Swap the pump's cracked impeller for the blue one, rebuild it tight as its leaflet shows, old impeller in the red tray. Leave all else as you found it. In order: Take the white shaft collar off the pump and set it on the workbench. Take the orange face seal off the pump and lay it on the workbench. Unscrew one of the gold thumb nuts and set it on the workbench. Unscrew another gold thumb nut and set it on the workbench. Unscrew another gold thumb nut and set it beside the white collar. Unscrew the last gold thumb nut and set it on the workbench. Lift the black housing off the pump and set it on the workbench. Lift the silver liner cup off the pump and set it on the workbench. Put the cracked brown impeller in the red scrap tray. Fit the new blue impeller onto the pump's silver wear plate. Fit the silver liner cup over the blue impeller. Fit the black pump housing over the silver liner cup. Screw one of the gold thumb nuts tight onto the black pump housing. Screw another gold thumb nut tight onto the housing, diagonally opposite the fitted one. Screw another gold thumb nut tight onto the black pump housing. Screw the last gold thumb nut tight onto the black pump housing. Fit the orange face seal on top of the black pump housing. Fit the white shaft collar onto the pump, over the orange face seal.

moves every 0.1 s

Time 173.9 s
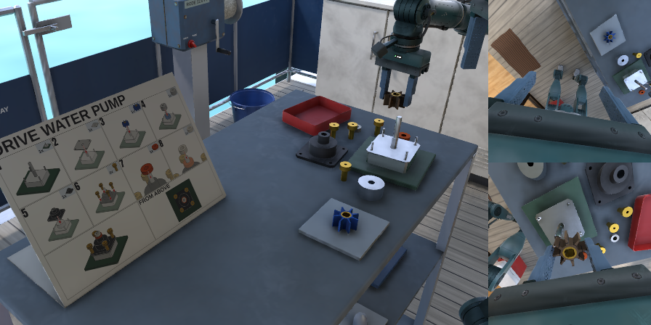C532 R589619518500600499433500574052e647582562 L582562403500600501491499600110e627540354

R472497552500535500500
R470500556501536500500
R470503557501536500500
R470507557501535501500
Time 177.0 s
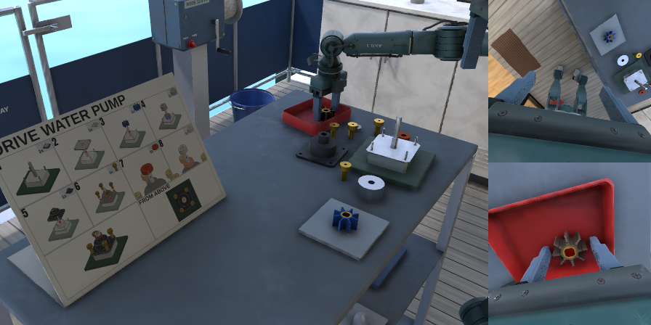C532 R559657571500600500575500566068e631594550 L582562403500600500491500600110e627540354

R500488500
R499476497
R499472484500499500500
R498475467500498500500e506489508
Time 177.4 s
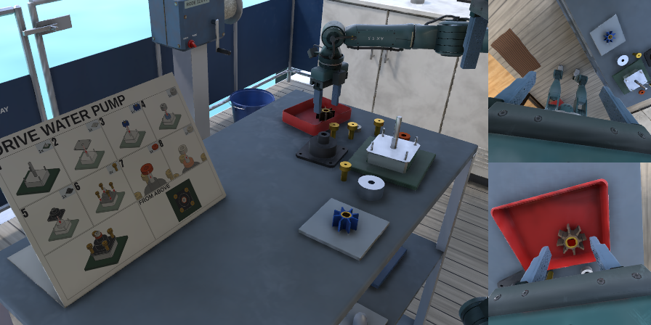C532 R559649568500600500575500567068e632591551 L582562403500600500491500600110e627540354

R496481452500498500500e502494504
R496487443499498499500e498500498
R496492438499497500500e494502495
R496494437500497500500e489502491
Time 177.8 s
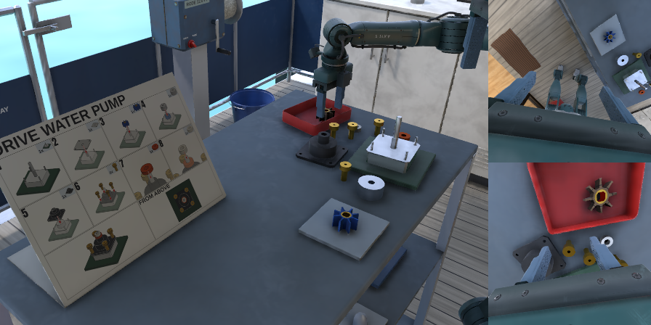C532 R557642544499600500572500569068e632590552 L582561403500600500491500600110e627540354

R496496438500498500500e485503487
R495497437499498500500e483502484
R496498437499497500500e480504480
R496498438500497500500e479503477
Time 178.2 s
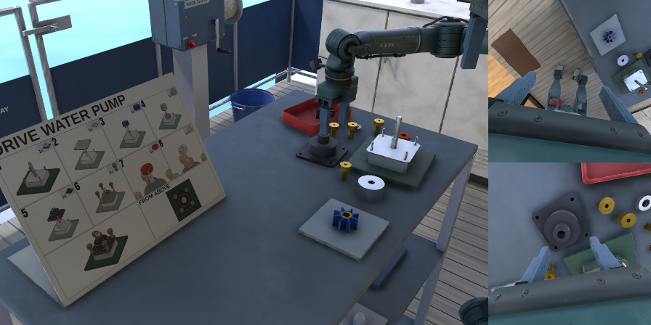C532 R555640517500600500569500572068e625591545 L582562403500600500491500600110e627540354

R496499438500498500500e478504473
R495499438500498500500
R495500438500497500500
R496501438500497500500
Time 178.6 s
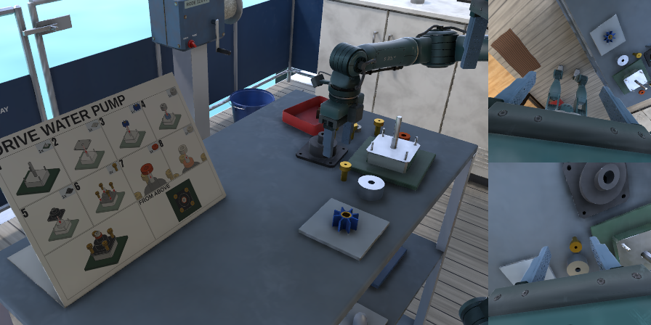C532 R554640490500600500567500574068e616593532 L582562403500600500491500600110e627540354

R496501437
R496501437500498500500
R495502439500497500500
R495503440499497501500
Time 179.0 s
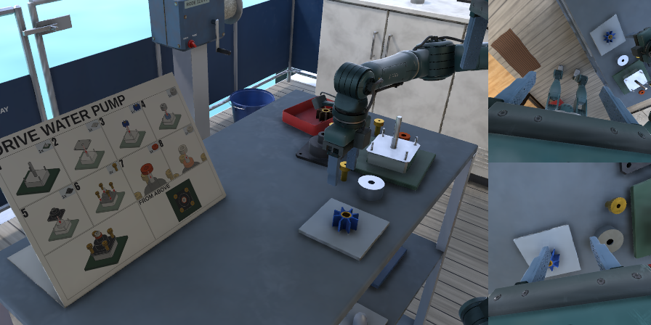C532 R552641463501600500564499577068e607593512 L582562403500600500491500600110e627540354

R496505448499498501500
R498508460500498501500
R498512477
R499514492500499500500
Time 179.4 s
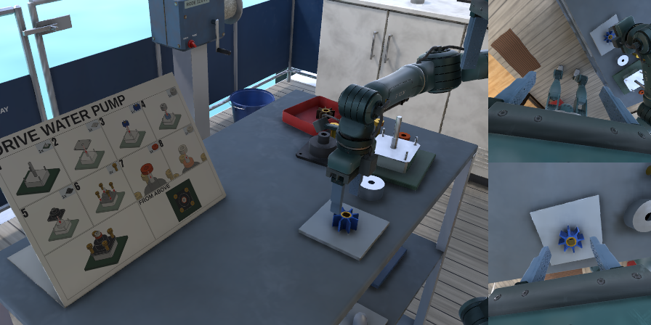C532 R551644445500600500562500578068e605593497 L582562403500600500491500600110e627540354

R500509499
R500503501
hold
hold
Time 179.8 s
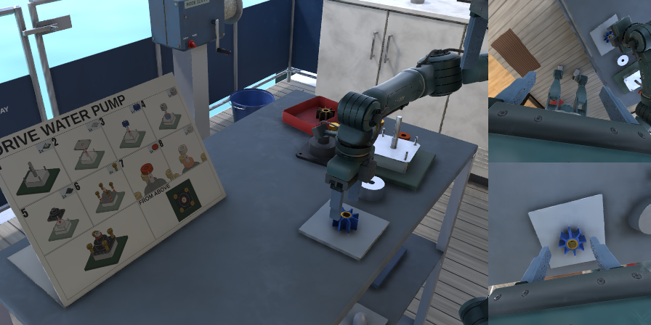C532 R551647445500600500562500579068e605595497 L582562403500600500491500600110e627540354

R503507500
R506514500
R504517501500499500500
R501516501
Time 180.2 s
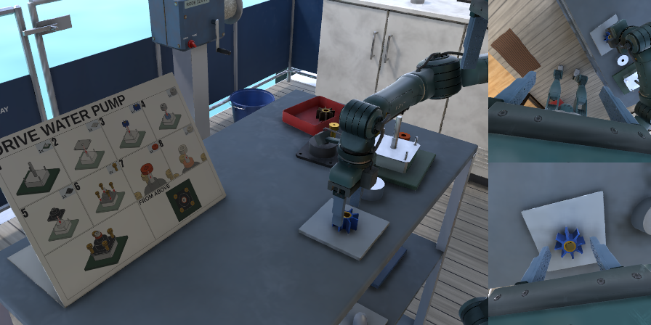C532 R552651445500600500561500579068e606597498 L582562403500600500491500600110e627540354

R500512500
R501508499
R500504500
R500502500
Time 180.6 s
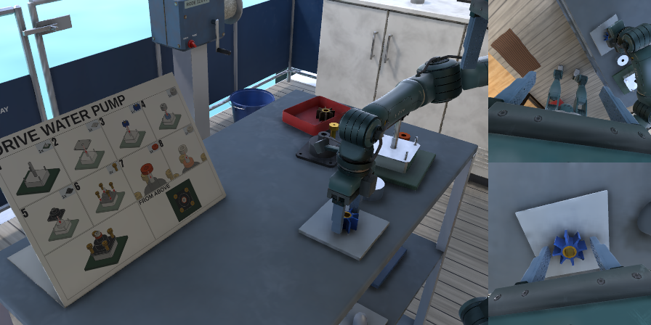C532 R552655445500600500561500579068e606599498 L582562403500600501491499600110e627540354

hold
R500500500500500500460
R500500500500500500460
R500500500500500500460
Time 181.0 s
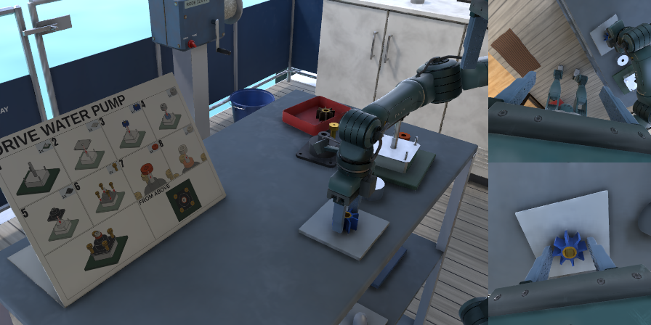C532 R552655445500600500561500579055e606599498 L582562403500600500491499600110e627540354

R500500500500500500460
R500500500500500500490
R500500500500500500490
R500500500500500500490
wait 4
R500484501
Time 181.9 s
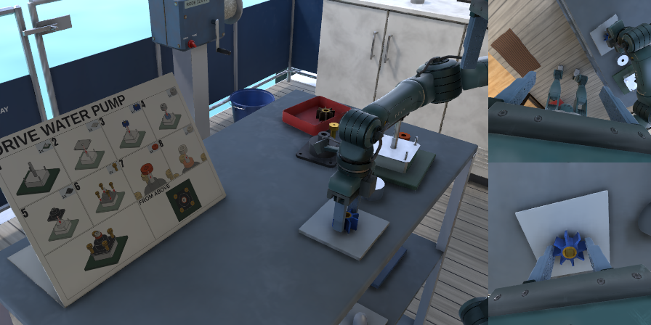C532 R552655445500600500561500579052e606599498 L582562403500600500491500600110e627540354

R501468502
R505454507500499500500
R510448515
R516449525499499500500
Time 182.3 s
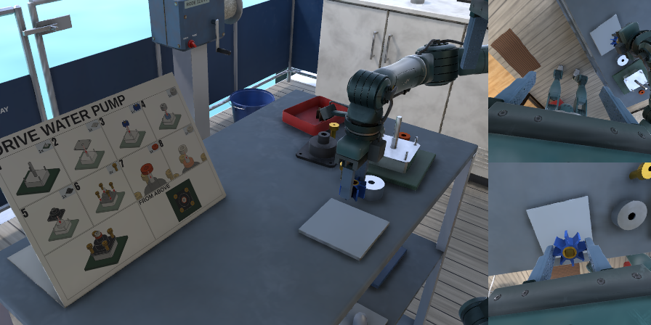C532 R555635449499600500560501580052e605592504 L582562403500600501491499600110e627540354

R521456534499498499500e506482541
R526465542500498499500e511478548
R529472546e517475552
R531480550500499499500e523485552
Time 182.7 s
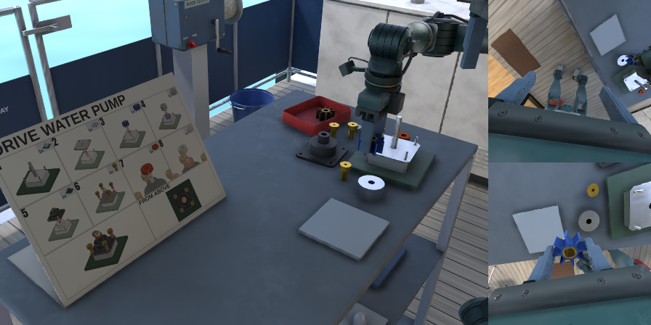C532 R567620468498600500558501581052e610582524 L582561403500600501491499600110e627540354

R532486551e528495550
R533492552500498499500e533496549
R533495552500498499500e538498547
R533497552
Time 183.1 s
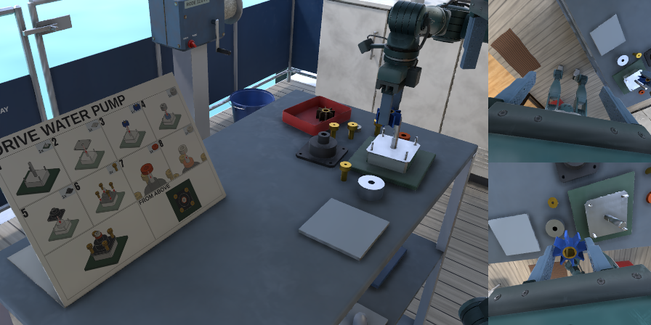C532 R580616490498600499556502583052e624581545 L582561403500600501491499600110e628540354

R533500551500499499500
R529504546500498499500
R524507537500498499500
R515511524
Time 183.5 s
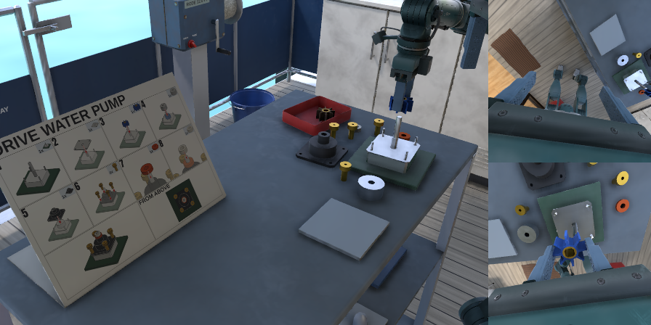C532 R592618508499600499554501584052e643581560 L582562403500600501491499600110e627540354

R507513511
R502508503
hold
R500500500
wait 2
R500501500500499500500
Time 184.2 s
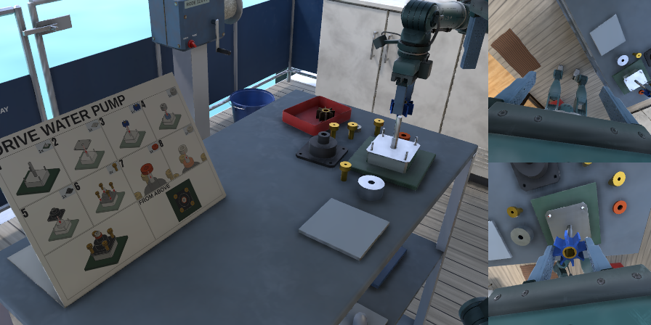C532 R593621510499600500554501584052e646581562 L582562403500600500491500600110e627540354

R500503500
R500504500
R500505500
R500505500
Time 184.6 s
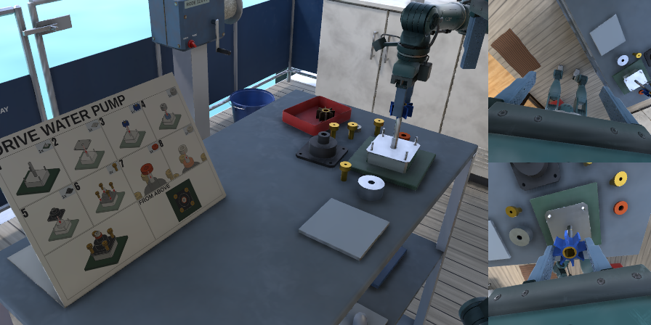C532 R593623510499600500554501584052e646582562 L582562403500600500491500600110e627540354

R500505500
R500505500
R500505500
R500506500
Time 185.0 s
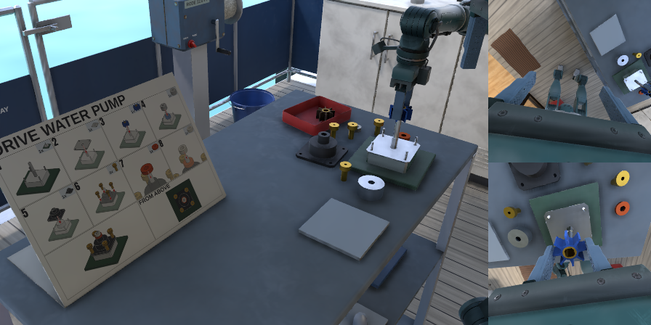C532 R593625510499600500554501584052e647582562 L582562403500600500491500600110e627540354

R501506500
R501505500
R500505500
R500506500
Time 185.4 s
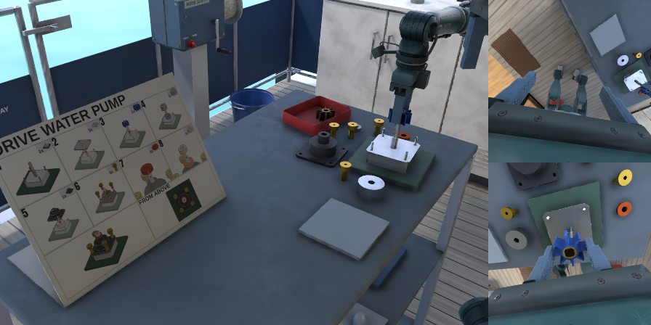C532 R593628510499600500554501584052e647583562 L582562403500600500491500600110e627540354

R500506500
R501505500
R501505500
R500505500
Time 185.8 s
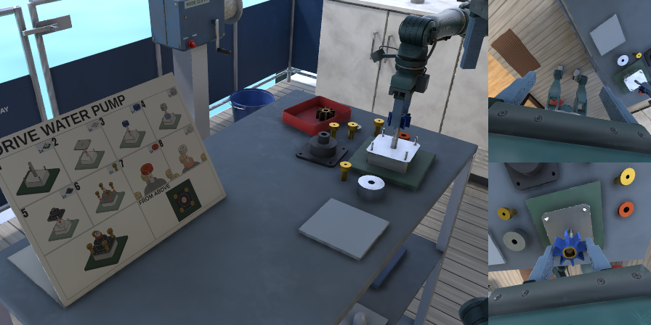C532 R593630510499600500554501584052e647583562 L582562403500600500491500600110e627540354

R500506500
R500506499
R500505500
R501505500
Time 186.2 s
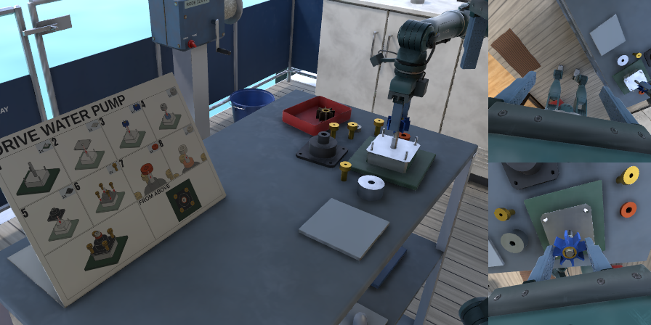C532 R593632510499600500554501584052e647584562 L582562403500600500491500600110e627540354

R501505500
R500505500
R500506500
R500505500
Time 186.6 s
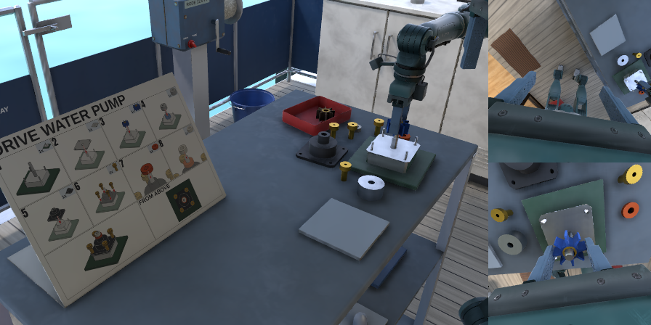C532 R593635510499600500554501584052e648584562 L582562403500600500491500600110e627540354

R501505500
R501505500
R501506500
R500506500500500500500
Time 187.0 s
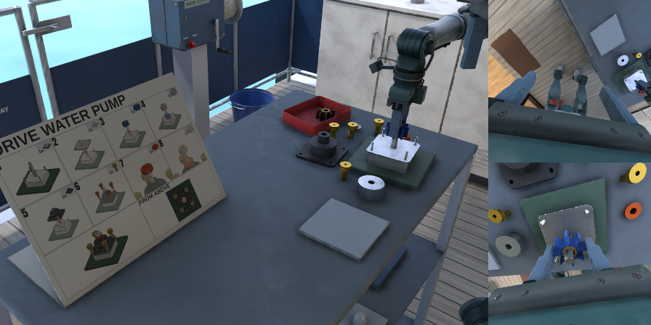C532 R593637510499600500554501584052e648585562 L582562403500600500491500600110e627540354

R501506500
R501505500
R501505500
R501506500
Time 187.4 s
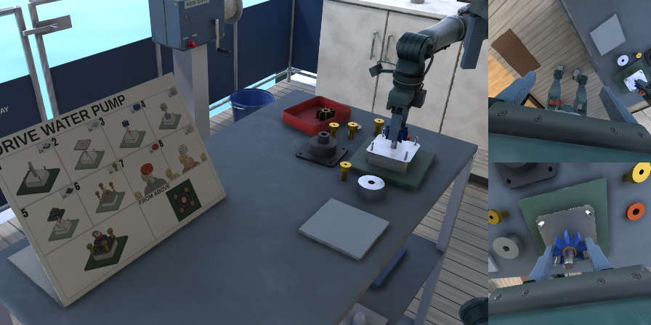C532 R593639510498600500554501584052e648585562 L582562403500600501491499600110e627540354

R501506500
R501506500
R501506500
R501506500
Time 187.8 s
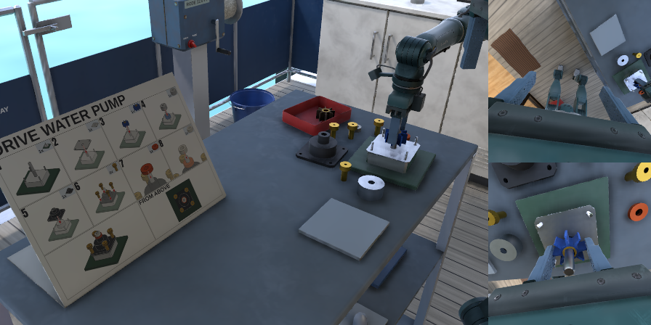C532 R593642510498600500554501584052e648586562 L582562403500600501491499600110e627540354

R501506500
R501506500
R501506500
R501506500
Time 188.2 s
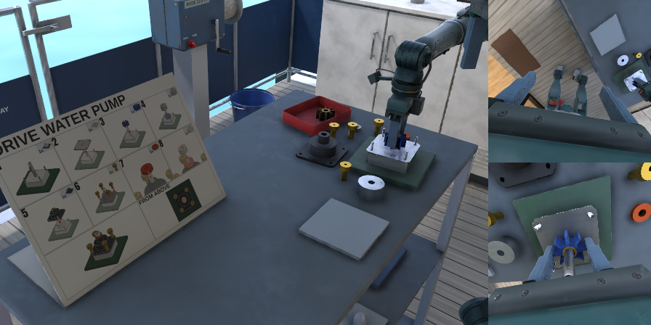C532 R593644510498600500554501584052e648586562 L582562403500600501491499600110e627540354

R501506500
R501506500
R501506500
R501507500
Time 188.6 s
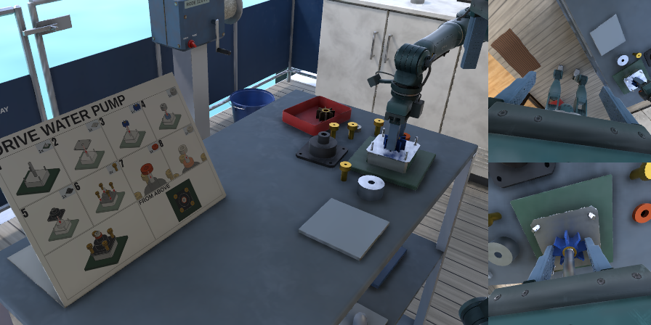C532 R593645510498600500554501584052e648587562 L582561403500600501491499600110e627540354

R500500500500500500500
hold
hold
hold
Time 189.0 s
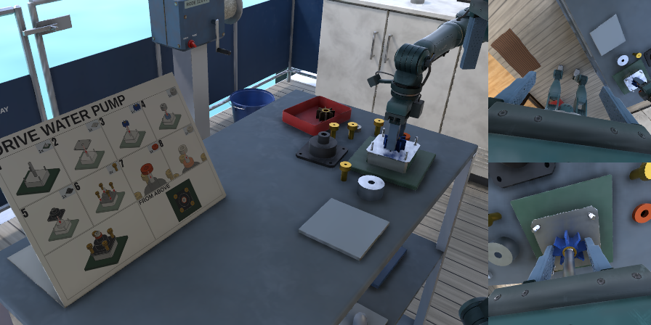C532 R593645510498600500554501584052e648587562 L582562403500600501491500600110e627540354

hold
hold
R500500500500500500516
R501500500
hold
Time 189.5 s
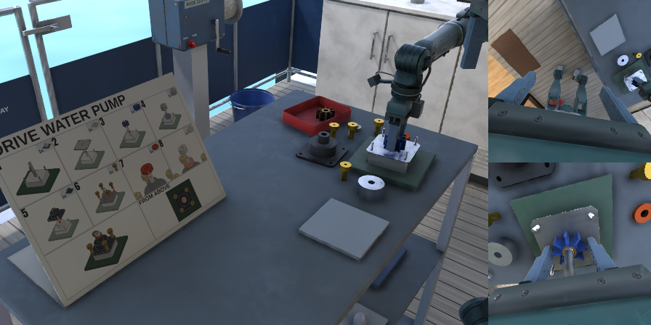C532 R593645510498600500554501584065e648587562 L582562403500600500491499600110e627540354

hold
hold
R500491500
R500479500
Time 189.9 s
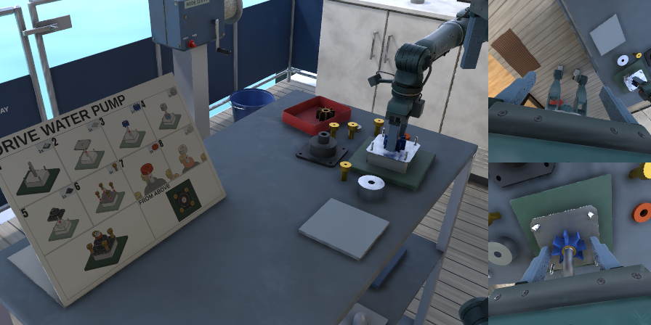C532 R593644510498600500554501584068e648587562 L582562403500600500491500600110e627540354

R500470500
R500468500500500499506
R500468500
R499468499
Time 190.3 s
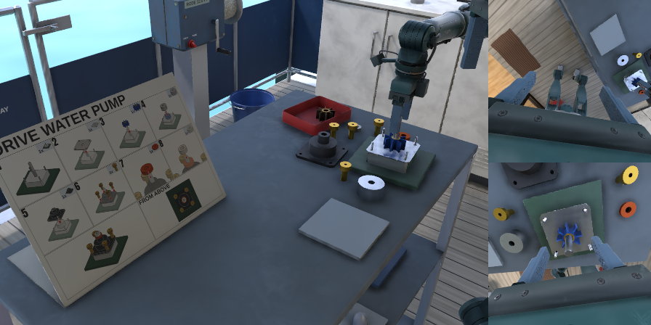C532 R593631510499600500554501584074e647584562 L582562403500600500491500600110e627540354

R492474488
R483482472
R473493458
R467503449e452505463
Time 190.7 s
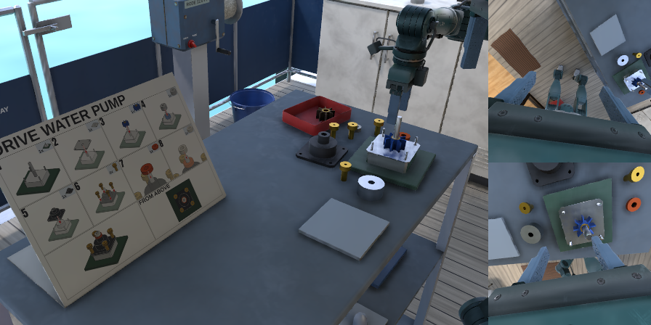C532 R586622499499600500554501584074e635584555 L582562403500600500491500600110e627540354

R467518448e457507461
R470531453
R478543466
R487549480
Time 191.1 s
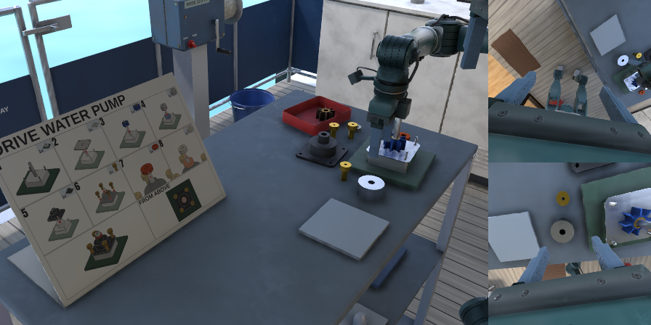C532 R574634479500600500554500584074e620589539 L582562403500600500491500600110e627540354

R495542491
R499530497
R500517500
hold
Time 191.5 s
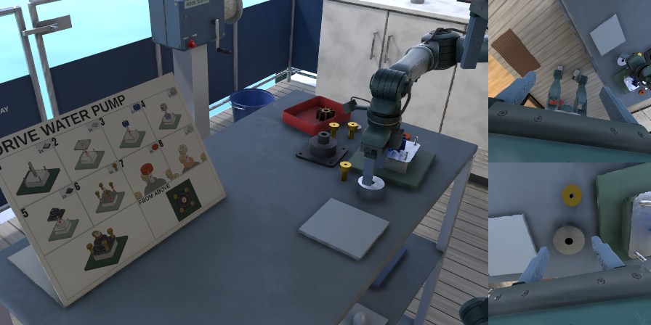C532 R572648477500600500554501584074e619595536 L582562403500600500491500600110e627540354

hold
hold
R500508500
R499515499
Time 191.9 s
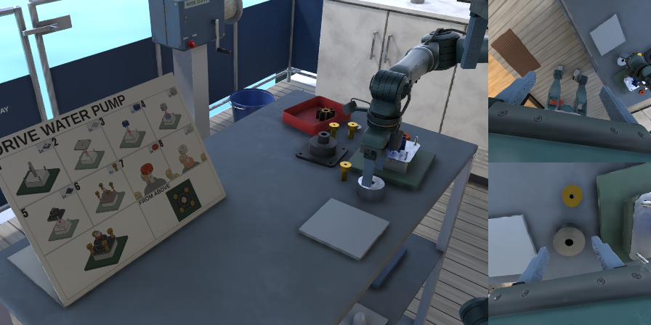C532 R572649477499600499554501584074e619595537 L582562403500600501491499600110e627540354

R500518499
R500517500
R500513500
R500509500
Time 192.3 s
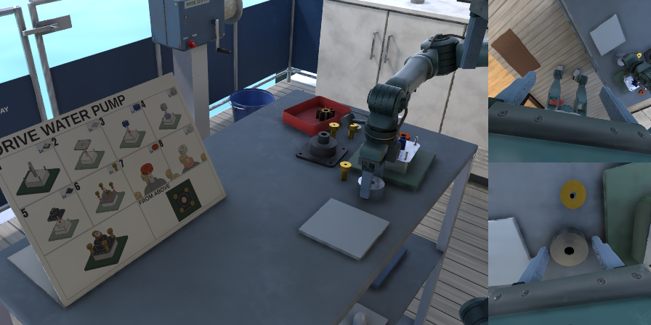C532 R572656477500600499554501584074e620598536 L582562403500600500491500600110e627540354

hold
hold
R500500500500500501460
R500500500500500501460
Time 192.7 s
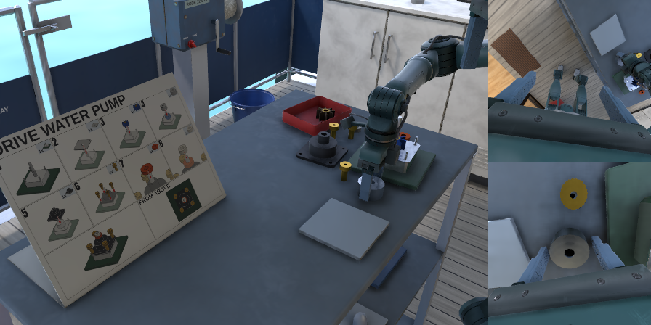C532 R572657477499600499554501584072e620599536 L582562403500600500491500600110e627540354

R500500500500500500460
R500500500500500499460
R500500500500500500490
R500500500500500500490
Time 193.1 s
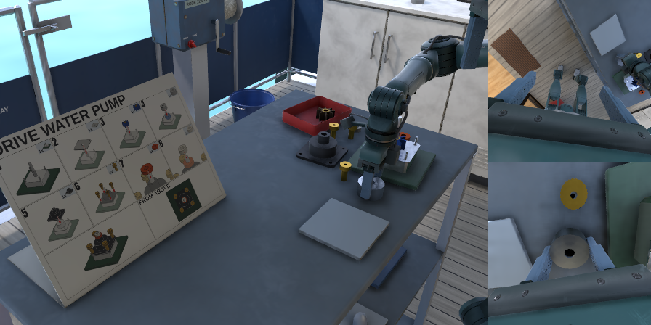C532 R572657477499600499554501584058e620599536 L582562403500600500491500600110e627540354

R500500500500500500490
hold
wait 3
R500485500
R501467501
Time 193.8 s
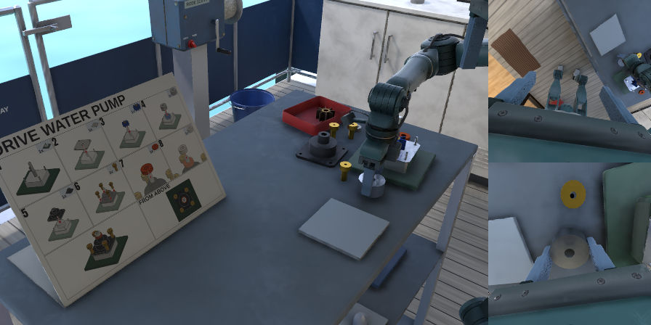C532 R572653477499600499554501584058e620598536 L582562403500600500491500600110e627540354

R502451505
R506443510
R511441519
R518447527
